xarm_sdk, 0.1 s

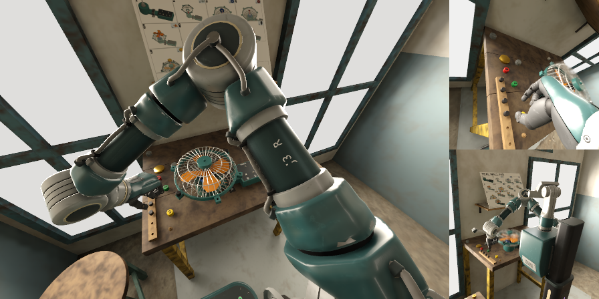R 384 106 83, 0 -1 -100, 80 -61 1, 15, tips 15 26 124, 15 67 125, 6 43 74, -10 40 66, -21 39 59. Base. Head -21 43. Camera 69 -29 498, 71 -26 -66, -36 -93 -2
arm.set_servo_cartesian([384.2, 106.0, 82.7, 179.7, 0.3, 52.7])
arm.set_gripper_position(129)
arm.move_thumb(15.0, 25.7, 124.3)
arm.move_index(15.3, 67.3, 125.1)
arm.move_middle(5.9, 43.2, 74.2)
arm.move_ring(-9.5, 39.9, 65.7)
arm.move_little(-21.4, 39.1, 59.1)
base.move(0.0, 0.0, 0.0)
head.move(-20.8, 43.5)

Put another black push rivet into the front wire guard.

arm.set_servo_cartesian([380.2, 117.0, 51.8, 180.0, -0.1, 50.6])
arm.set_gripper_position(127)
arm.move_thumb(15.1, 25.6, 124.3)
arm.move_index(15.1, 67.6, 125.1)
arm.move_middle(6.2, 43.2, 73.8)
arm.move_little(-21.4, 39.2, 58.9)
